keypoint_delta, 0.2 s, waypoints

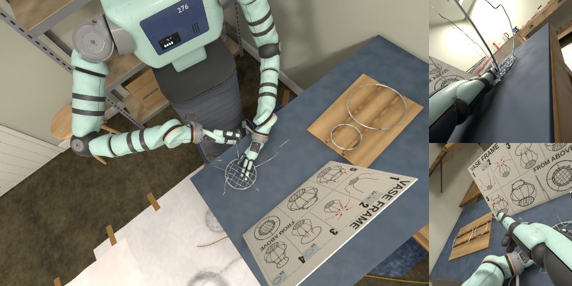R -64 635 311, 70 19 69, 56 45 -69, 0, tips 54 80 67, 19 67 88, 4 71 93. L -34 875 231, -22 91 -35, 27 41 87, 25, tips 48 -87 62, 23 -121 81, 4 -128 86. Base. Camera 1652, -19 92 35, 98 20 0

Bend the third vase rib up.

R502499482499500500499500500i500501501m501500501 L500504499497495492505509518t499500501i499504504m500507506 B500500500
